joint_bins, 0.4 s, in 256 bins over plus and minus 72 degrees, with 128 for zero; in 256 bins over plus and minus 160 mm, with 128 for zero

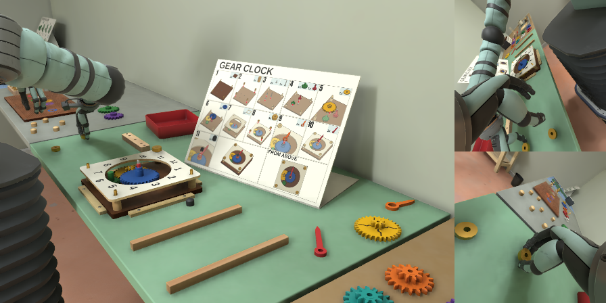R joints 76 2 -73 59 82 -53 12, 465 203 26, 0 -1 -100, 31 95 -1, 20, tips 12 22 104, 21 55 105, 5 54 105. L joints 79 92 -86 142 111 -41 -16, 304 181 152, 0 0 -100, -12 99 0, 40, tips 13 -13 104, 20 -66 105, 6 -66 105. Torso joints 265. Base. Camera -226 -1012 461, 70 62 -36, 66 -75 -2

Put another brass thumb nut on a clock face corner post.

122 159 128 170 123 121 146 15 128 128 128 128 128 128 128 128 128 128 128 128 128 128 128 127 126 128 128 128 128 128 128 128 128 128 128 128 128 128
